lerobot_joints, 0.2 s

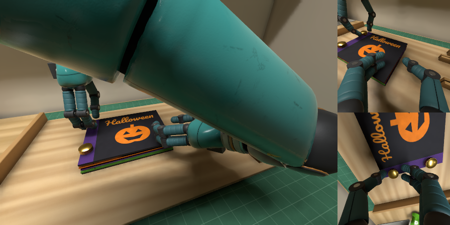R joints 102 14 -92 54 -79 75 71, 527 60 62, -1 0 -100, -98 21 1, 31, tips 0 -24 145, 12 24 147, -12 24 146. L joints 97 -16 -107 65 -139 108 46, 450 -114 55, 83 43 -36, 45 -89 -1, 38, tips 0 28 146, 12 -27 147, -12 -27 147. Torso joints 470. Base. Head -19 30. Camera 193 -29 245, 82 -28 -50, -32 -95 0
{"right_j1.pos": 102.1, "right_j2.pos": 14.2, "right_j3.pos": -91.8, "right_j4.pos": 54.0, "right_j5.pos": -78.8, "right_j6.pos": 74.9, "right_j7.pos": 71.3, "right_grip.pos": 25, "right_thumb_x.pos": 0.0, "right_thumb_y.pos": -24.4, "right_thumb_z.pos": 145.5, "right_index_x.pos": 11.5, "right_index_y.pos": 23.7, "right_index_z.pos": 146.8, "right_middle_x.pos": -11.5, "right_middle_y.pos": 24.1, "right_middle_z.pos": 146.3, "left_j1.pos": 97.4, "left_j2.pos": -15.5, "left_j3.pos": -107.4, "left_j4.pos": 65.1, "left_j5.pos": -138.8, "left_j6.pos": 108.4, "left_j7.pos": 45.9, "left_grip.pos": 30, "left_thumb_x.pos": 0.0, "left_thumb_y.pos": 28.0, "left_thumb_z.pos": 145.6, "left_index_x.pos": 11.5, "left_index_y.pos": -27.1, "left_index_z.pos": 146.7, "left_middle_x.pos": -11.5, "left_middle_y.pos": -27.0, "left_middle_z.pos": 146.8, "t1.pos": 469.9, "forward.pos": 0.0, "left.pos": 0.0, "turn_left.pos": 0.0, "pan.pos": -18.6, "tilt.pos": 30.1}

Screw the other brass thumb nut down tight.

{"right_j1.pos": 101.5, "right_j2.pos": 14.3, "right_j3.pos": -90.5, "right_j4.pos": 53.8, "right_j5.pos": -80.1, "right_j6.pos": 75.6, "right_j7.pos": 43.4, "right_grip.pos": 25, "right_thumb_x.pos": 0.0, "right_thumb_y.pos": -24.9, "right_thumb_z.pos": 145.6, "right_index_x.pos": 11.5, "right_index_y.pos": 23.6, "right_index_z.pos": 146.9, "right_middle_x.pos": -11.5, "right_middle_y.pos": 24.5, "right_middle_z.pos": 146.3, "left_j1.pos": 97.2, "left_j2.pos": -15.5, "left_j3.pos": -107.4, "left_j4.pos": 65.2, "left_j5.pos": -138.8, "left_j6.pos": 108.0, "left_j7.pos": 46.2, "left_grip.pos": 30, "left_thumb_x.pos": 0.0, "left_thumb_y.pos": 27.7, "left_thumb_z.pos": 145.9, "left_index_x.pos": 11.5, "left_index_y.pos": -27.4, "left_index_z.pos": 146.8, "left_middle_x.pos": -11.5, "left_middle_y.pos": -26.9, "left_middle_z.pos": 146.7, "t1.pos": 469.5, "forward.pos": 0.1, "left.pos": 0.0, "turn_left.pos": 0.0, "pan.pos": -18.5, "tilt.pos": 30.0}
